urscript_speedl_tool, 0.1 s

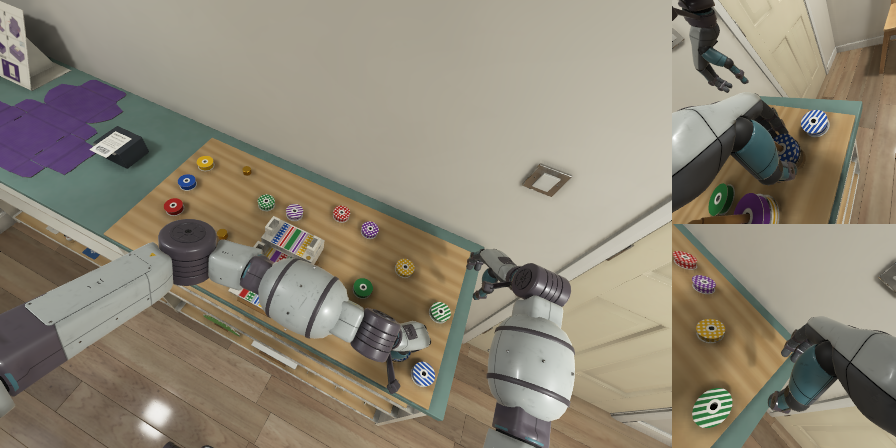R 498 821 398, 0 100 0, 11 0 99, 73, tips 22 11 154, 30 104 154, 5 105 155. L 265 872 207, 0 100 0, -93 0 -37, 51, tips 21 -22 153, 30 -93 155, 6 -95 154. Base. Camera 944, 9 82 57, 99 -10 0

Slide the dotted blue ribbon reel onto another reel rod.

speedl(in_tool([0.000, 0.000, 0.000, 0.00, 0.00, 0.00]), a=5) # right
rq_move(98) # right
set_thumb([0.000, 0.000, 0.000]) # right
set_index([0.000, 0.000, 0.000]) # right
set_middle([0.000, 0.000, 0.000]) # right
speedl(in_tool([0.007, 0.006, 0.025, 0.00, 0.00, 0.00]), a=5) # left
rq_move(177) # left
set_thumb([0.000, 0.000, 0.000]) # left
set_index([0.000, 0.000, 0.000]) # left
set_middle([0.000, 0.000, 0.000]) # left
set_base([0.000, 0.000, 0.00])
